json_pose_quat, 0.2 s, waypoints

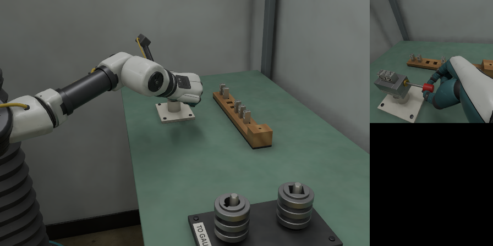R 528 -370 96, 35 62 -70, 91 -41 9, 5, tips 15 32 124, 16 60 126, 7 45 62, -10 43 56, -22 42 51. Base. Camera -2 -1071 452, 54 71 -45, 78 -62 -4
{"arm": {"position": [0.528, -0.370, 0.096], "rotation": [0.175, -0.766, -0.512, -0.347], "gripper": 0.005, "thumb": [0.015, 0.032, 0.124], "index": [0.016, 0.060, 0.126], "middle": [0.007, 0.045, 0.062], "ring": [-0.010, 0.043, 0.056], "little": [-0.022, 0.042, 0.051]}, "base": [0.000, 0.000, 0.000]}

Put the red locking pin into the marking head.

{"arm": {"position": [0.527, -0.370, 0.096], "gripper": 0.000, "thumb": [0.016, 0.039, 0.122], "index": [0.017, 0.053, 0.124], "ring": [-0.011, 0.042, 0.056], "little": [-0.021, 0.041, 0.052]}, "base": [0.000, 0.000, 0.001]}
